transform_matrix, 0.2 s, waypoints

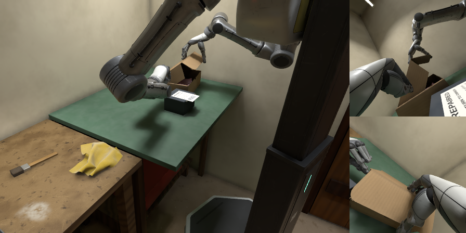R 578 -190 985, 4 2 -100, 91 41 4, 104, tips 9 -8 133, 25 112 135, 6 113 135, -11 112 131. L 558 3 923, 41 -71 -57, -29 49 -82, 0, tips 18 -46 134, 18 -55 136, 7 -48 71, -11 -45 63. Base. Camera -305 725 1350, 65 -58 -50, -65 -76 3
right matrix: -0.407 0.913 0.037 0.578 0.914 0.406 0.017 -0.190 0.000 0.040 -0.999 0.985; gripper: 0.104; thumb: 0.009 -0.008 0.133; index: 0.025 0.112 0.135; middle: 0.006 0.113 0.135; ring: -0.011 0.112 0.131
left matrix: -0.863 -0.291 0.413 0.558 -0.505 0.494 -0.708 0.003 0.002 -0.819 -0.573 0.923; gripper: 0.000; thumb: 0.018 -0.046 0.134; index: 0.018 -0.055 0.136; middle: 0.007 -0.048 0.071; ring: -0.011 -0.045 0.063
base: 0.000 0.000 0.000

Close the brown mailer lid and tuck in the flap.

right matrix: -0.423 0.906 0.026 0.580 0.906 0.423 0.016 -0.191 0.004 0.030 -1.000 0.984; gripper: 0.091; thumb: 0.011 0.002 0.134; index: 0.025 0.108 0.136; middle: 0.006 0.111 0.136; ring: -0.011 0.103 0.131
left matrix: -0.863 -0.291 0.413 0.558 -0.505 0.494 -0.708 0.003 0.002 -0.820 -0.573 0.923; thumb: 0.021 -0.071 0.124; index: 0.023 -0.029 0.123
